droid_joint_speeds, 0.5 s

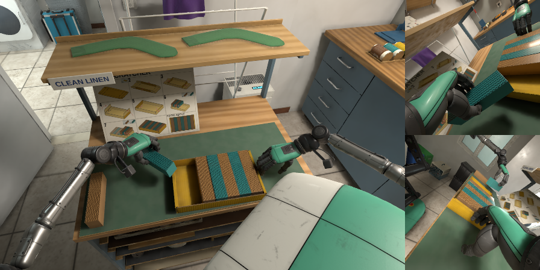R joints 51 75 -58 95 128 -63 -81, 440 -285 907, 4 20 -98, 14 97 20, 64, tips 15 7 125, 21 86 125, 4 86 125, -13 87 122, -28 89 109. L joints 73 53 -70 90 104 -42 -32, 588 134 987, 17 -27 -95, -55 78 -31, 37, tips 16 -18 125, 20 -70 125, 4 -69 126, -13 -70 122, -28 -65 109. Torso joints 278. Base. Camera 59 113 1643, 64 -21 -74, -30 -95 1

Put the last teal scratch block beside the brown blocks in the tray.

[0.00, -0.01, 0.00, -0.01, 0.00, 0.00, 0.00, 0.33, 0.000, 0.000, 0.000, 0.000, 0.000, 0.000, 0.000, 0.000, 0.000, 0.000, 0.000, 0.000, 0.000, 0.000, 0.000, -0.16, -0.25, 0.17, 0.00, 0.52, -0.51, -1.00, 0.76, -0.003, 0.001, 0.000, 0.000, 0.000, 0.000, 0.000, 0.000, 0.000, 0.001, 0.003, -0.001, 0.000, 0.000, 0.000, 0.002, 0.000, 0.000, 0.000]
